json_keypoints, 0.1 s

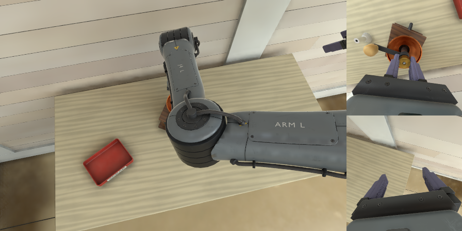R 338 -255 266, 49 -2 -87, 8 -100 6, 94. L 487 354 207, 0 0 -100, 71 70 0, 29. Base. Camera 165 598 955, 34 -22 -92, -55 -84 0
{"right": {"points": [280.1, -252.9, 370.3, 334.0, -198.0, 262.0, 342.9, -311.5, 269.0]}, "left": {"points": [486.6, 353.5, 326.9, 504.0, 370.9, 207.0, 469.2, 336.6, 206.9]}, "base": [0.0, 0.0, 0.000]}

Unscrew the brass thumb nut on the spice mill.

{"right": {"points": [280.0, -253.1, 370.3, 334.0, -198.3, 262.0, 342.9, -311.7, 269.0]}, "left": {"points": [487.0, 352.1, 326.9, 490.4, 361.8, 207.0, 483.4, 342.9, 206.9]}, "base": [0.0, -0.1, 0.000]}
